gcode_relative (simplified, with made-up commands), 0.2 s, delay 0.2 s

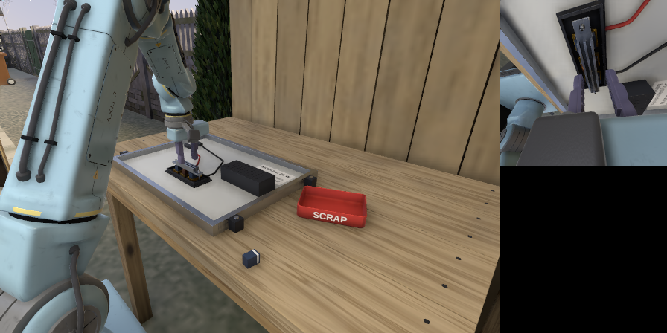R 438 290 58, 0 -1 -100, 100 0 0, 30. Camera 66 -336 344, 64 65 -40, 71 -70 0

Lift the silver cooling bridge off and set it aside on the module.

G91 G1 X0.9 Y0.7 Z-1.8 A-0.2 B0.1 C0.0 S12.1
